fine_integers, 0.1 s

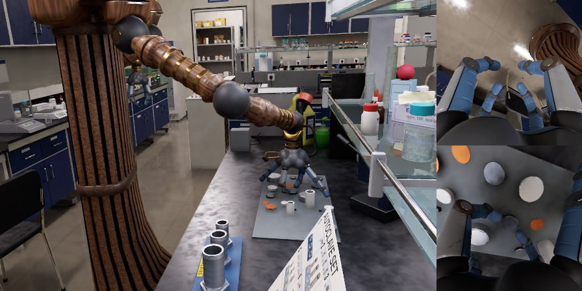R 655 -199 19, 0 0 -100, 68 73 0, 47, tips 0 -33 163, 146 0 158, 0 33 163, -146 0 157. L -55 637 283, 0 0 -100, 90 -43 0, 60, tips 0 40 179, 39 0 178, 0 -39 178, -39 0 178. Base. Camera 307 -1538 606, 4 96 -27, 100 -6 -4
65520,-19860,1891,-11563,-29190,5,4665,0,-3344,16314,14568,7,15789,3,3281,16298,-14599,8,15732,-5482,63683,28322,-26584,-16693,55,5951,0,3972,17884,3941,0,17843,-1,-3939,17845,-3935,-1,17846,0,0,0

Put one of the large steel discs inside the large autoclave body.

65545,-19898,1671,-11566,-29191,0,4663,0,-3384,16397,14583,7,15780,2,3277,16299,-14606,-32,15734,-5484,63676,28324,-26578,-16691,34,5941,0,3952,17837,3979,0,17856,-1,-3976,17857,-3972,-1,17858,0,4,1
